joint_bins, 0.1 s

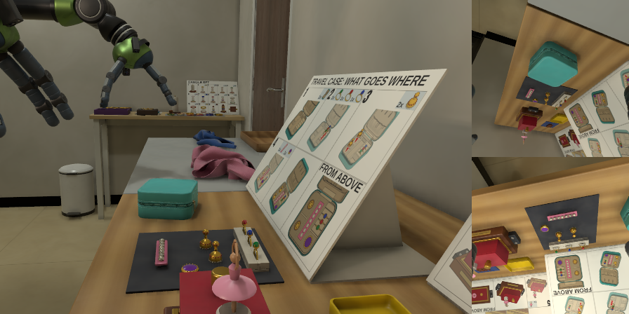R joints -21 -28 118 -46 -82 -62, 372 -208 995, 42 4 -90, -10 100 0, 126, tips 0 -75 146, 12 74 147, -12 74 147. L joints 3 -30 120 3 -42 -145, 382 177 1002, 23 -42 -88, 87 50 0, 126, tips 0 75 145, 12 -74 147, -12 -74 147. Torso joints 840. Base. Camera 638 -630 1040, -4 98 -20, 100 5 3

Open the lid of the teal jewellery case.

128 127 128 128 129 128 255 128 128 128 128 128 128 128 128 128 127 127 129 127 128 129 255 128 128 128 128 128 128 128 128 128 128 133 132 127
